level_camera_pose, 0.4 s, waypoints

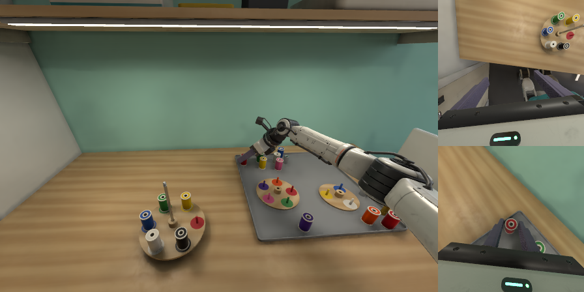R 116 432 642, -49 77 42, 65 0 76, 42. L -355 177 100, 0 100 0, 94 0 34, 128. Base. Head -20 30. Camera 474, 0 50 87, 100 0 0
R529608410451577542565500576042 L411544275500600500594500534128 B500500500 E500500

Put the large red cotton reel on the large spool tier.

R529608410451577542565500576023 E501500
